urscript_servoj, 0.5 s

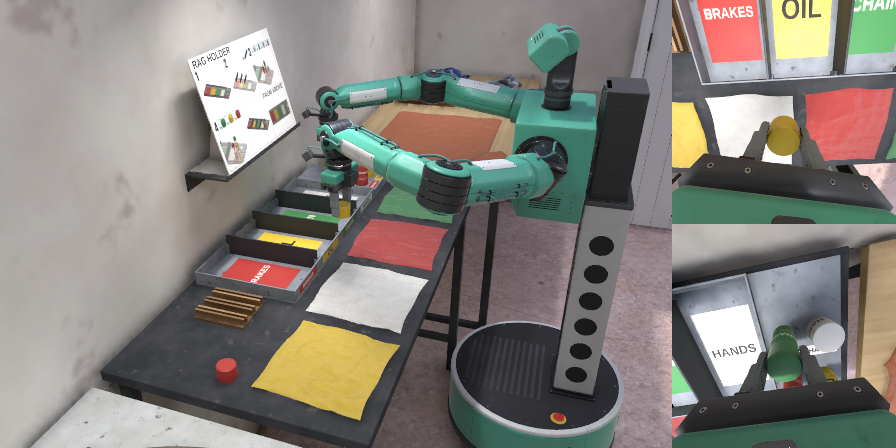R joints 98 11 -102 46 -77 88 -145, 784 -117 121, -1 -1 -100, -1 -100 1, 45. L joints 120 63 -112 102 104 -92 22, 557 394 192, -1 0 -100, -25 -97 1, 42. Torso joints 553. Base. Camera 45 1757 922, 32 -82 -47, -94 -35 -3
servoj([1.7045, 0.1909, -1.7821, 0.7978, -1.3487, 1.5359, -2.5380]) # right
rq_move(151) # right
servoj([2.0923, 1.0974, -1.9614, 1.7777, 1.8176, -1.6048, 0.3907]) # left
rq_move(157) # left
set_torso([0.553])
set_base([0.000, 0.000, 0.0000])

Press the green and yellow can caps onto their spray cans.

servoj([1.7045, 0.1910, -1.7830, 0.8013, -1.3487, 1.5387, -2.5359]) # right
rq_move(156) # right
servoj([2.0939, 1.0985, -1.9607, 1.7791, 1.8181, -1.6063, 0.3912]) # left
rq_move(163) # left
set_base([0.000, 0.000, -0.0002])
